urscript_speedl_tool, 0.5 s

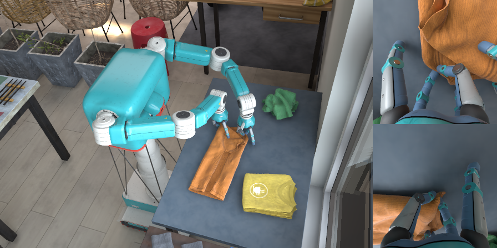R 19 1355 1193, 2 100 5, 92 -4 38, 0, tips 0 -5 124, 81 0 120, 0 8 124, -84 0 117. L 141 1355 1133, 0 100 -2, -93 -1 -36, 0, tips 0 14 121, 75 0 122, 0 1 122, -76 0 122. Base. Camera 1369, -9 74 67, 99 12 0

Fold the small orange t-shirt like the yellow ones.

speedl(in_tool([0.010, 0.014, -0.046, -0.07, 0.09, 0.01]), a=5) # right
rq_move(255) # right
set_thumb([0.000, 0.000, 0.000]) # right
set_index([0.000, 0.000, 0.000]) # right
set_middle([0.000, 0.000, 0.000]) # right
set_ring([0.007, 0.000, 0.004]) # right
speedl(in_tool([-0.014, -0.013, -0.049, 0.08, -0.10, 0.00]), a=5) # left
rq_move(255) # left
set_thumb([0.000, 0.000, 0.000]) # left
set_index([0.000, 0.000, 0.000]) # left
set_middle([0.000, 0.000, 0.000]) # left
set_ring([0.000, 0.000, 0.000]) # left
set_base([0.000, 0.000, 0.000])
